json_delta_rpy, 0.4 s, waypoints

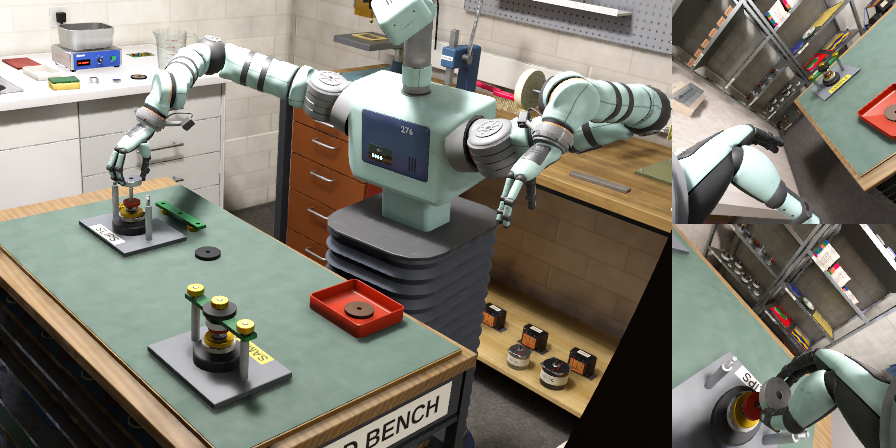R 562 -344 142, 2 0 -100, 99 -13 2, 36, tips 14 15 104, 20 64 105, 5 64 105. L 397 459 282, 0 0 -100, -100 0 0, 81, tips 13 10 103, 18 -89 104, 3 -90 105. Camera 1547 996 767, -72 -57 -40, -64 76 7

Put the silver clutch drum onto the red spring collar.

{"right": {"position": {"x": -0.1, "y": -0.4, "z": -33.1}, "grip": 0.27, "thumb": {"thumb_x": 0.6, "thumb_y": 10.8, "thumb_z": -1.8}, "index": {"index_x": -0.4, "index_y": -5.3, "index_z": -0.8}, "middle": {"middle_x": 0.0, "middle_y": -4.1, "middle_z": -1.0}}, "left": {"position": {"x": 0.1, "y": -0.1, "z": 0.0}}}
